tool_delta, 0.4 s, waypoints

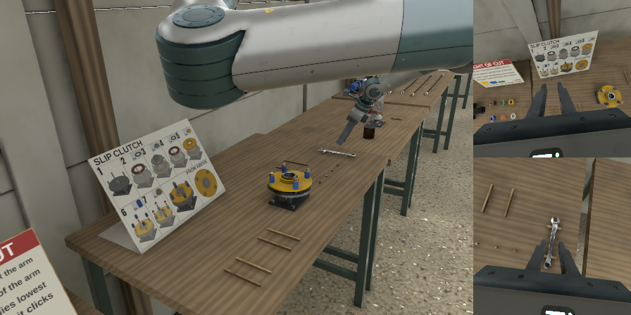R 425 556 1449, -36 90 24, 55 0 84, 33. L -110 161 820, -39 88 27, 58 0 82, 28. Base. Camera 628, -2 39 92, 100 5 0

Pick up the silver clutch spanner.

R496500555498500505500 L500500501500500500500 B500500500
